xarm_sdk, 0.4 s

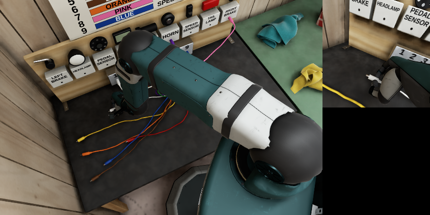R 596 -155 30, 28 26 -92, 69 -72 1, 0, tips 18 35 106, 19 56 107, 6 44 63. Base. Camera 188 181 990, 21 -39 -90, -92 -39 -4
arm.set_servo_cartesian([595.8, -154.9, 29.5, 179.4, -22.6, 44.2])
arm.set_gripper_position(4)
arm.move_thumb(18.0, 34.8, 106.2)
arm.move_index(18.6, 56.1, 107.2)
arm.move_middle(6.2, 44.3, 63.2)
base.move(0.0, 0.0, 0.0)

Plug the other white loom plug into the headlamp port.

arm.set_servo_cartesian([600.3, -147.3, 114.1, 189.3, -27.9, 29.2])
arm.set_gripper_position(0)
arm.move_thumb(20.2, 47.8, 98.1)
arm.move_index(20.8, 44.1, 101.2)
arm.move_middle(6.3, 45.3, 62.2)
base.move(0.2, -0.1, 0.0)
